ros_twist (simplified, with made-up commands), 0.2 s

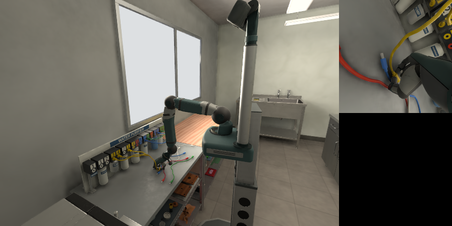R 518 -24 1, 5 -23 -97, 97 25 -1, 2, tips 18 34 105, 18 59 107, 6 43 70. Base. Camera -1 1002 768, 36 -90 -25, -93 -37 -4

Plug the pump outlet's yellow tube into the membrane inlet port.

twist: {linear: {x: 0.011, y: 0.000, z: 0.000}, angular: {x: -0.36, y: -0.11, z: 0.47}}
gripper: {position: 0.000}
thumb: {thumb_x: 0.000, thumb_y: -0.008, thumb_z: 0.002}
index: {index_x: 0.000, index_y: 0.005, index_z: 0.007}
middle: {middle_x: 0.000, middle_y: 0.000, middle_z: -0.007}
cmd_vel: {linear: {x: 0.000, y: 0.000}, angular: {z: 0.00}}
